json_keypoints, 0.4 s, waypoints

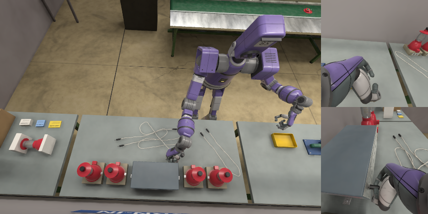R 623 -360 53, 52 23 -82, -17 -92 -36, 0, tips 14 37 105, 18 58 109, 6 45 63, -10 43 56. L 339 369 174, -7 -61 -79, -94 -21 25, 11, tips 17 -28 106, 17 -65 108, 6 -43 75, -10 -40 66. Base. Camera 833 -479 1254, -48 1 -88, -4 100 3
{"right": {"points": [560.4, -388.2, 151.9, 624.4, -351.2, 56.8, 621.1, -369.5, 49.5], "thumb": [13.8, 37.0, 104.8], "index": [18.2, 57.8, 109.0], "middle": [6.1, 44.7, 63.1], "ring": [-10.1, 42.8, 55.7]}, "left": {"points": [348.1, 442.0, 269.0, 324.4, 366.1, 177.8, 353.8, 372.7, 170.0], "thumb": [17.4, -28.2, 106.3], "index": [17.4, -65.5, 107.8], "middle": [6.2, -43.2, 74.6], "ring": [-10.1, -40.3, 66.1]}, "base": [0.0, 0.0, 0.000]}

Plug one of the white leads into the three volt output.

{"right": {"points": [563.5, -391.4, 150.8, 627.5, -351.1, 57.1, 625.2, -369.6, 49.7], "thumb": [21.7, 62.3, 87.4], "index": [25.4, 29.7, 85.6], "middle": [6.1, 44.7, 63.7], "ring": [-10.1, 42.8, 55.6]}, "left": {"points": [350.4, 442.0, 268.2, 326.5, 366.1, 177.0, 356.0, 372.7, 169.1], "thumb": [17.3, -27.8, 106.4], "index": [17.6, -65.4, 107.2], "middle": [6.1, -43.2, 74.6], "ring": [-10.1, -40.4, 66.4]}, "base": [0.2, -0.1, 0.000]}
